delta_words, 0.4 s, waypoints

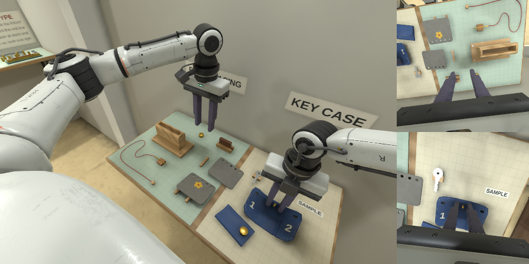R 221 493 241, 0 100 0, 84 0 -54, 22. L 21 375 458, 0 100 0, -80 0 60, 42. Base. Camera 509, 0 67 75, 100 0 0

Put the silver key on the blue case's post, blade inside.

R right 29 up 31 near 31 tipaway 2 cw 1 tipleft 3 L right 14 down 6 near 8 B500500500
